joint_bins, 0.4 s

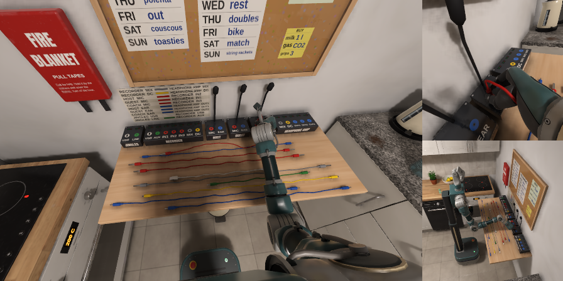R joints 16 13 1 95 -19 -61 94, 649 -317 994, 72 15 -68, 24 -97 4, 0, tips 18 37 124, 19 59 126, 7 45 63, -10 43 56, -22 42 51. Torso joints 831. Base. Head -7 52. Camera 125 -12 1546, 62 -7 -78, -12 -99 0

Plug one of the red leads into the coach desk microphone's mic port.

127 127 128 126 127 132 129 0 129 132 125 129 124 125 128 128 128 128 128 128 128 128 128 128 128 128 128 128 128
